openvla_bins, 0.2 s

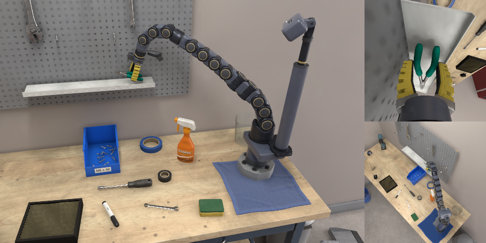R -214 -210 1385, -36 73 58, 22 67 -71, 45. Camera 972, 3 -84 -53

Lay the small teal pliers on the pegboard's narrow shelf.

128 136 134 124 129 126 106
